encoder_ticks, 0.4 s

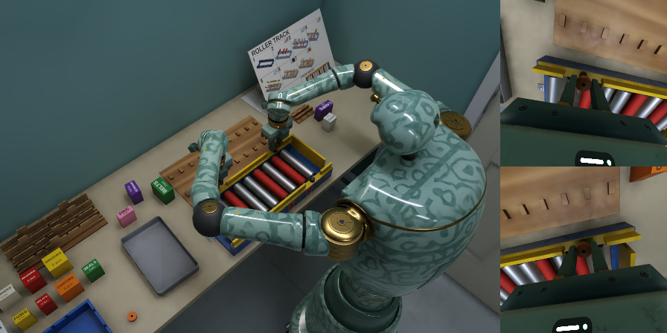R joints 100 9 -110 75 -106 85 -141, 524 -31 935, 1 0 -100, 0 -100 0, 26. L joints 93 43 -96 89 117 -99 77, 529 246 950, 0 1 -100, 0 -100 -1, 26. Torso joints 338. Base. Camera -160 758 2134, 44 -43 -79, -68 -73 1
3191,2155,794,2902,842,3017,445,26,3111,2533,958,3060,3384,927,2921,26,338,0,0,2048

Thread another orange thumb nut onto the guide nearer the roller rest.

3188,2154,792,2900,842,3016,445,0,3109,2535,957,3065,3384,929,2924,0,338,0,0,2048
